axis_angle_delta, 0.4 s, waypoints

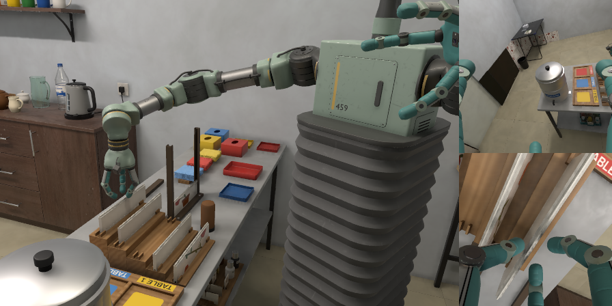R 516 -527 178, 0 0 -100, 49 -87 0, 32, tips 0 -23 146, 21 12 146, -20 12 146. L 422 210 657, 74 -61 -29, -59 -79 15, 142, tips 0 82 147, 71 -41 147, -71 -41 147. Base. Camera 957 450 694, -64 -69 -34, -75 66 4

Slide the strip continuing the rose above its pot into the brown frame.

right position: 0.0 0.0 -3.2; rotation: -0.23 -0.97 -0.03 0.1; gripper: 2.0; thumb: 0.0 0.8 0.0; index: -0.5 -0.3 0.0; middle: 0.6 -0.4 0.0
left position: 0.0 0.0 0.0; rotation: -0.43 -0.90 0.01 0.1
base: 0.0 0.0 0.0
